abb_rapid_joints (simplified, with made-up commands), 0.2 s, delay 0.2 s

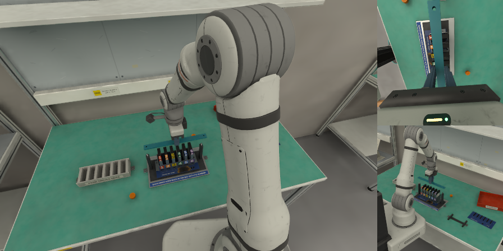R joints -23 20 120 0 40 -78, 465 176 193, 0 0 -100, 98 20 0, 20. Torso joints 564. Base. Camera 3 146 775, 68 -4 -73, -5 -100 0
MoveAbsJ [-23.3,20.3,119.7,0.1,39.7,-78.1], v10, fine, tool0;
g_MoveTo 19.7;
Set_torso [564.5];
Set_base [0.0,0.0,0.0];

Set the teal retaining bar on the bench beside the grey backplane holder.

MoveAbsJ [-11.9,16.2,124.9,0.7,39.1,-89.3], v300, fine, tool0;
g_MoveTo 0.0;
